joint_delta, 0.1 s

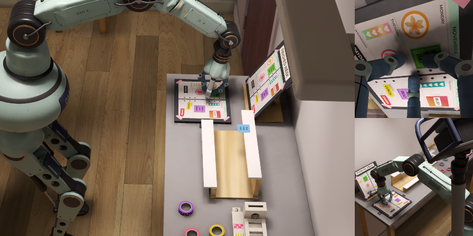R joints -4 58 62 -3 64 51, 582 36 28, -19 -5 -98, 69 -72 -9, 28, tips 0 -22 146, 18 10 144, -19 11 147. Torso joints 283. Base. Camera 421 -1556 1467, 2 71 -70, 100 0 4

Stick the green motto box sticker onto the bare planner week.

R501501506501491501516t500499500i519514506m499500500 B500500500
